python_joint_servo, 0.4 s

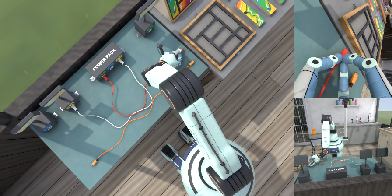R joints 9 48 106 91 -54 38, 458 -284 849, 5 -84 -55, -85 -32 42, 2, tips 0 -10 146, 6 3 144, -8 6 146. Torso joints 279. Base. Camera 292 104 1914, 10 -10 -99, -69 -73 0
arm.servo_j([0.153, 0.842, 1.848, 1.582, -0.941, 0.663])
arm.gripper.move(0.002)
arm.move_thumb(0.000, -0.010, 0.146)
arm.move_index(0.006, 0.003, 0.144)
arm.move_middle(-0.008, 0.006, 0.146)
torso.move(0.279)
base.move(0.000, 0.000, 0.000)

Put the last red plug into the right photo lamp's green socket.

arm.servo_j([0.214, 0.688, 2.018, 1.176, -0.758, 0.709])
arm.gripper.move(0.000)
arm.move_thumb(0.000, -0.007, 0.145)
arm.move_index(0.005, 0.003, 0.144)
arm.move_middle(-0.003, 0.001, 0.143)
